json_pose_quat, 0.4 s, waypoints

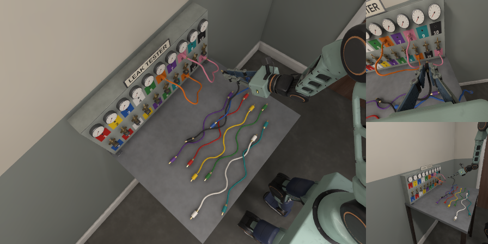R 561 -225 158, 87 5 -48, 6 -100 0, 14. Base. Camera 319 224 938, 30 -21 -93, -75 -65 -10
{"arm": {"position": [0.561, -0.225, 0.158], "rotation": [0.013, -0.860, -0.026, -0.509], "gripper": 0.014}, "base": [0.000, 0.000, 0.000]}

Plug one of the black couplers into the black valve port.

{"arm": {"position": [0.655, -0.229, 0.141], "rotation": [0.012, -0.858, -0.029, -0.512], "gripper": 0.000}}
